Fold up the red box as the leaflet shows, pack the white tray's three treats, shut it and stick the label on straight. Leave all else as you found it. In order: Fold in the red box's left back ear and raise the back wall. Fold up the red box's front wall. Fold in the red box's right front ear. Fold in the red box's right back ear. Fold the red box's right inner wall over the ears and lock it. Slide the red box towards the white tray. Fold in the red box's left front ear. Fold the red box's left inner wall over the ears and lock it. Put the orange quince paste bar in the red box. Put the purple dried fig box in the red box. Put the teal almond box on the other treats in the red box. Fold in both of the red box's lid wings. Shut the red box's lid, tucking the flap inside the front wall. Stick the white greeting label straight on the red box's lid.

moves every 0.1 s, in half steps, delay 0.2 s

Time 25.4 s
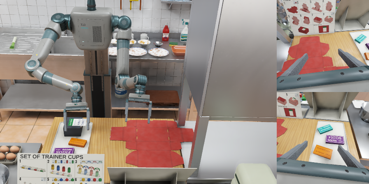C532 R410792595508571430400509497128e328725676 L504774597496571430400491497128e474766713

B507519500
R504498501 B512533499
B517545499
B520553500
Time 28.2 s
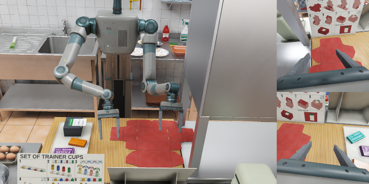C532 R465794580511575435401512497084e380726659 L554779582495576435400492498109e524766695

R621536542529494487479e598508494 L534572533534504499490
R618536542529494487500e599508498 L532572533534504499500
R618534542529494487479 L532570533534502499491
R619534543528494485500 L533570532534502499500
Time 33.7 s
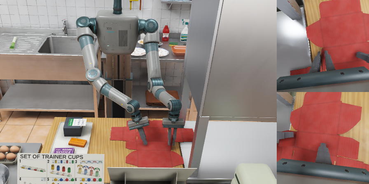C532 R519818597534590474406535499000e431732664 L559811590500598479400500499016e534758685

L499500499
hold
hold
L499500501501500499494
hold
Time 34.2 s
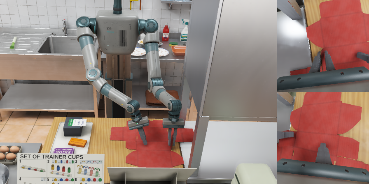C532 R519818597534590474406535499000e431732664 L559811590500598479400500499016e534758685

L499500501500500500496
hold
L500500500500500500497
hold
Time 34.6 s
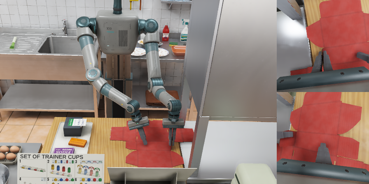C532 R519818597534591474406535499000e431732664 L559811590500598479400500499007e534758685

L500500500
hold
R496504504 L500500500500500500497
R496480504
R483468514500502506521 L486500503
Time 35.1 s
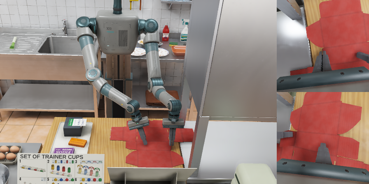C532 R519818597534590474406535498000e431732664 L559811590500598479400500499003e534758685

R455470532500502511500 L463500509501502499504
R431480548500504517534 L438500515501504499500
R413492555500506520500e426502487 L423500520501506499500
R409496571502508524540e436502491 L418500524500508500500
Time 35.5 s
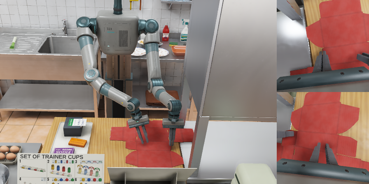C532 R517814599531591474405532499021e426731662 L558811590500598479400500499002e533758686

R407500591500508531540e446502495 L420500531501510501500
R413502610502510538540e467504499 L426500537501512501500
R421500619503512542540e490504502 L433500538501512501500
R435500604503512537531e501506504 L444500535500512500500
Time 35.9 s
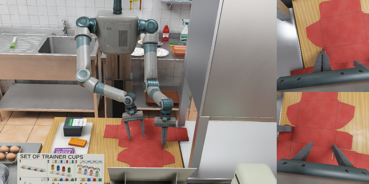C532 R502814610518595473402520503083e413732660 L545811593500598479400500503003e526762690

R450498580503510523500e499508504 L454500530500510500500
R468508550503508511500 L466500523500508500500
R481522526
R492536511 L490500507
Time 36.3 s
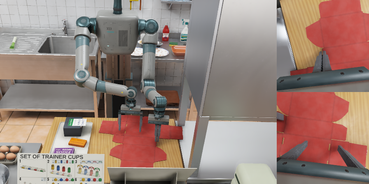C532 R491814627497596474400500509128e411733661 L535811599498598479400500509003e521766695

R499542504
R500536503
hold
hold
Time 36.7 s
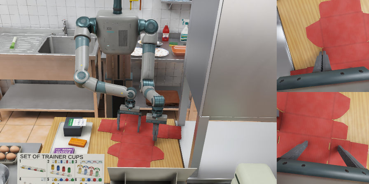C532 R489817630496597474401499511126e410736662 L533811601498598479401500511003e520766696

hold
L502492510
L505482518
L508470535499498501500
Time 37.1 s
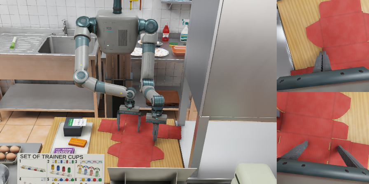C532 R489818630497597474401500511126e409736663 L533811601498598478401501511003e520766696

L508462549
L508464566497500500500
R496530501 L507470576499502501500
L507484585499502501500
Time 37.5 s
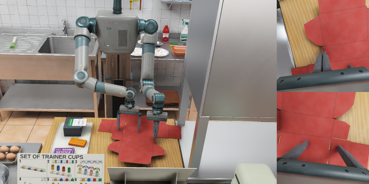C532 R489818630497597475401500511126e409736663 L534808604498597476401501510003e519769700

L507498588500502503500
L506516586
L505532581503502500504
L504542568
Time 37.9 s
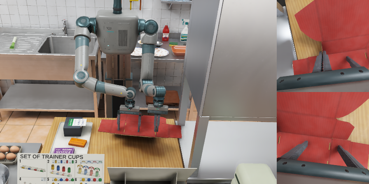C532 R489818630498597475400500509126e409736662 L536804616497595470400500510003e519774711

L504548551503502500500
L502550533e493512533
L500550517
L500556506
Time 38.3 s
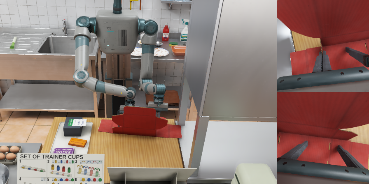C532 R489818630498597474400500509126e410736663 L536808627497595469400501510003e518779723

L499564499
L498558493
L498546493
L498534493
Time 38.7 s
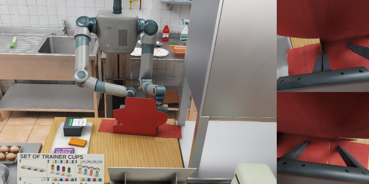C532 R490818630497596474400500510126e410736663 L537814630497595469401501510003e518780726

hold
L499520496
hold
hold
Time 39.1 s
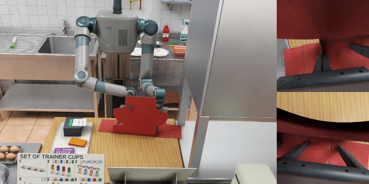C532 R490818630497597474401500510126e410736663 L537818630497595470401501510003e518780727

R490494516500502503500
R489464537497500500460e477490492
R497458572491494494460
R511464595484488488460
R522490616481484485460
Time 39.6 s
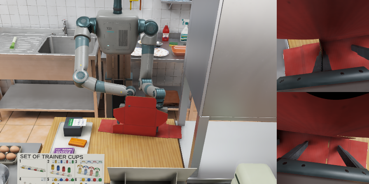C532 R489815633497596473400500510108e408737662 L537818629497595470401500511003e518780727

R527502621479482482460e481546534
R530508621479482482460e488546536
R530508621477482481460e495548540
R529508623477482481484e499552544
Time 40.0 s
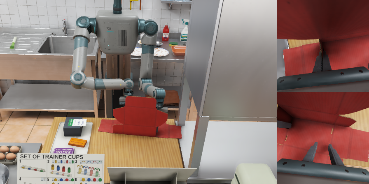C532 R492813652509592463400510500031e403741665 L537818629497595470401500511003e518780727

R529508623477482481500e504554548
R532514620477480481500e508556552
R534524606480482481500e512552554
R536548555486486486500e513538541
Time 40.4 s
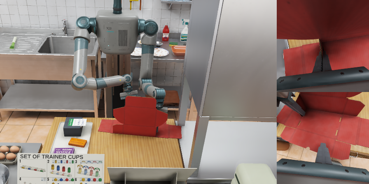C532 R497814672523585452403520488000e402749672 L537818629497595470401500511003e518780727

R537566499491492492500e513522524
R525556466e509506506
R512526464
R504484479504502499500
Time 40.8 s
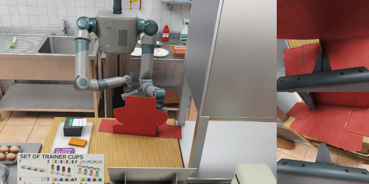C532 R503822680533578447406525479000e405756680 L537818629497595470401500511003e518780726

R501452487506504497500
R501428484514512494500e494476475
R501416473520518491500e490468468
R499414452525522488500
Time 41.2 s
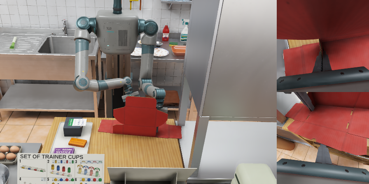C532 R504820677533579449406527481000e405755679 L537818629497595470401500510003e518780726

R498420434527524487500
R494432414528524485500
R491450403527522484500e456458465
R490474395525512488500e453452463
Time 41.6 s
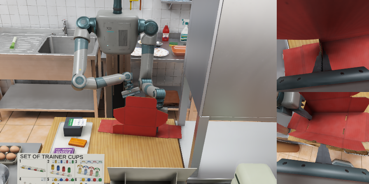C532 R503807670532584456406535497000e402750673 L537818629497595470401500510003e518780726

R490496395522502491500e454452464
R490520401517496494500e466464475
R492538411511496497500e477478486
R493546432e490494496
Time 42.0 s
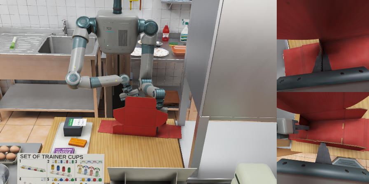C532 R502803654536588467409540508000e395743668 L537818629497595470400500510003e517780726

R494544452e496502501
R497532469
hold
hold
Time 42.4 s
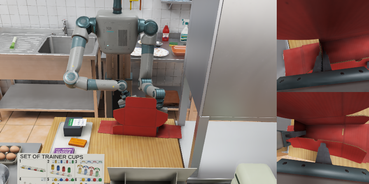C532 R501809645538588471409541507000e392741666 L537818629498595470400501509003e517780726

hold
hold
hold
hold
